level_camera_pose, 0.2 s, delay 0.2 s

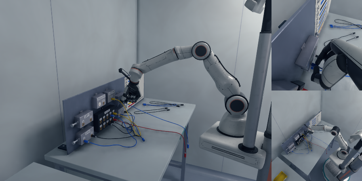R -88 481 1426, -50 86 -10, 36 31 88, 0, tips 25 53 154, 26 79 157, 9 64 89, -14 62 79, -31 60 72. Base. Camera 1471, 0 26 97, 100 -1 0
R478620607450586490536531588000t500500500i500500500m500500500r500500500l500500500 B500500500

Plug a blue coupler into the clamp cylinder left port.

R476619607450586490536531588000t503516492i503484491r500500499
